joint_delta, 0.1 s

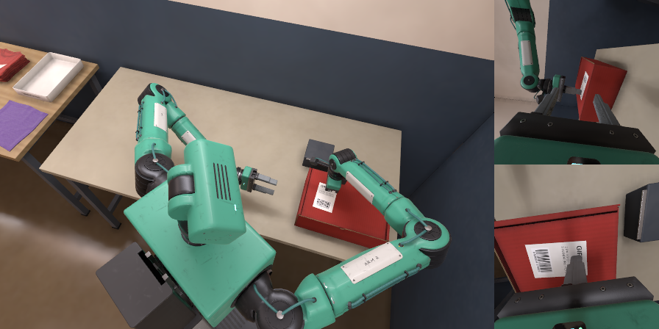R joints 96 22 -113 92 95 -67 -53, 600 -60 946, 2 3 -100, 85 53 3, 0. L joints 73 60 -122 132 -81 -32 46, 418 80 989, 48 -87 -7, -5 5 -100, 69. Torso joints 692. Base. Camera -42 -256 2019, 38 39 -84, 73 -68 1

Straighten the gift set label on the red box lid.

R502498502498503497515501 B500500500
